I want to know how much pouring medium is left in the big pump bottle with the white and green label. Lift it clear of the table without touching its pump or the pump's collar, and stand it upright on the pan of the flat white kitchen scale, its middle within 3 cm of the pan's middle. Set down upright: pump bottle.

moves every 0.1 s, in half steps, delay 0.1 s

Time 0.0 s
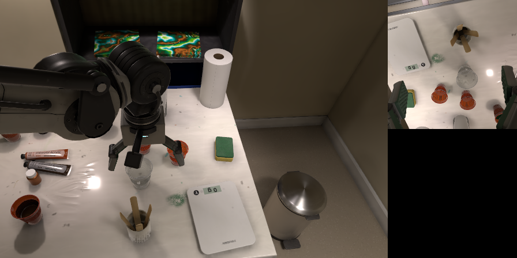C548 R483627336500600500401500487126e396511263

hold
R498502507499498498500
R495502516496494498500
R489506533494486495500
R484508549490478493500
R477512567487470489500
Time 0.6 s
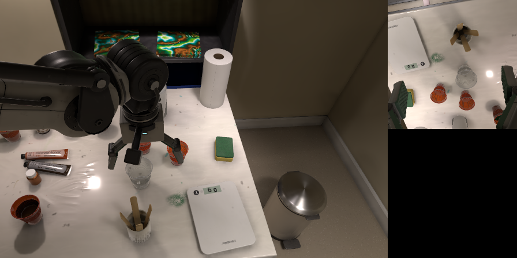C548 R482627338501600499401501485126e396512264

R469516582485464486500
R464518596483460483500
R461518606481456481500
R457520611480456480500
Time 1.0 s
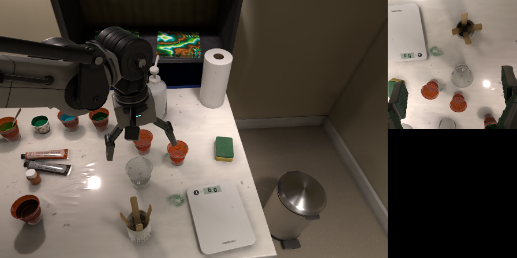C548 R478629350509599492406505467126e398513271

R456520612480456480500
R452522614479456478500
R451522615481456477500
R449524619481456477500
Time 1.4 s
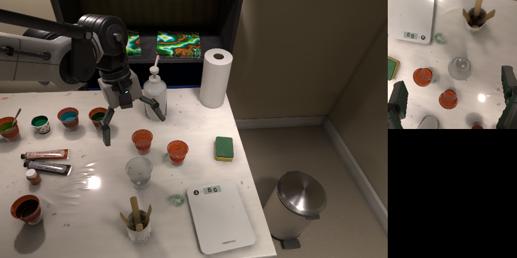C548 R471632367522596484417510445126e399516282

R448524622481456477500
R448526625481458474500
R445526627480458473500
R444528630482460471500
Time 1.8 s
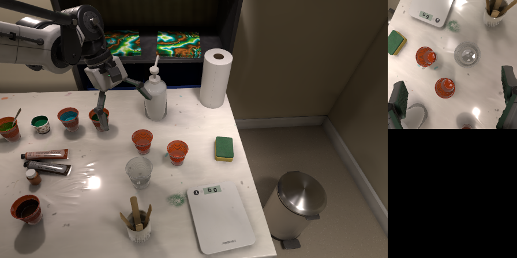C548 R463636386538591481434513426126e398521296

R442530634482460471500
R442532637482460469500
R443534639482462469500
R443536639481464467500
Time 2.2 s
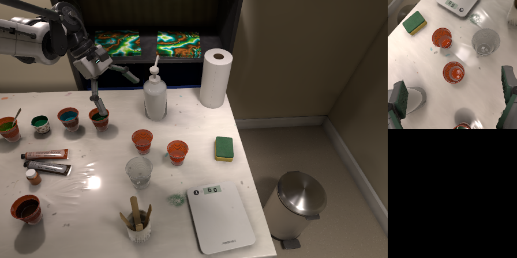C548 R455640406555581482453513412126e394530312

R444538640482468469500
R446542639482470466500
R448546639484472467500
R457552638482474466500
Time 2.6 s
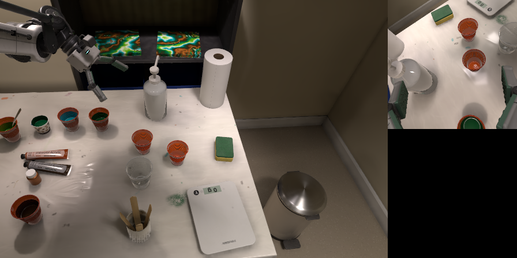C548 R446646428571569486472510404126e389543329

R467560634484478467500
R483566619485482469500
R502570598487488472500
R520562567489492475500
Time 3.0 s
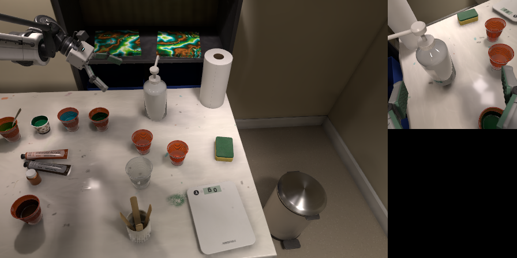C548 R440655449584554490485504401126e383563345

R530552538491496482500
R526536518495498486500
hold
R508508501
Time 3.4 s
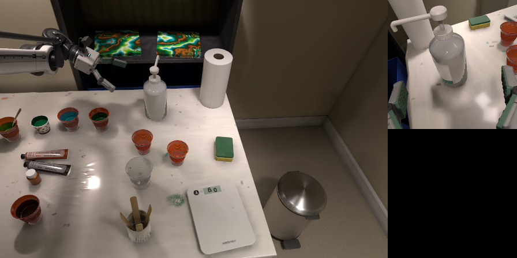C548 R444663457589544490488500401126e383579353

hold
hold
hold
R503502500
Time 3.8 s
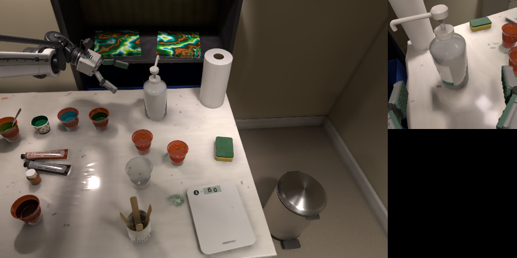C548 R445664457590542490489500401126e384581353

R513506501
R526512501
R548522502
R567532500
R589544499
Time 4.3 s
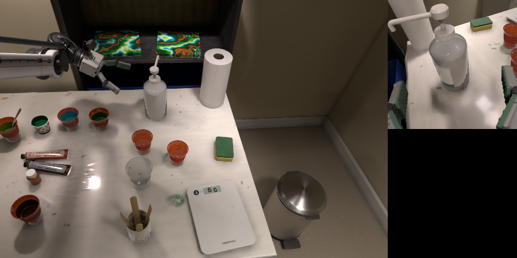C548 R448666457590542490489500401126e385582354

R602552497501500502500
R607558494
R601558493
R586550492
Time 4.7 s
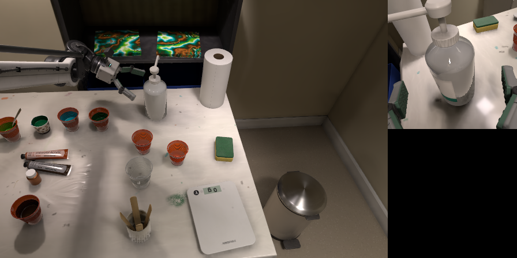C548 R462673457590542489488500401126e392588355

R571540492
R552528494
R541520495
R525512497
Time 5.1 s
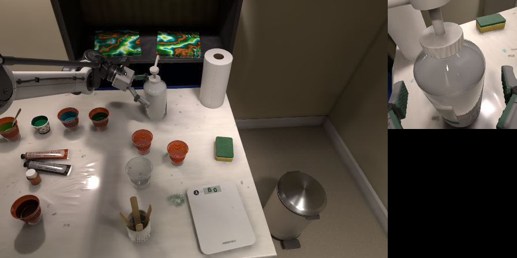C548 R475680456590543489488500401126e399593356

hold
hold
R502500499500500500460
R500500500500500500460
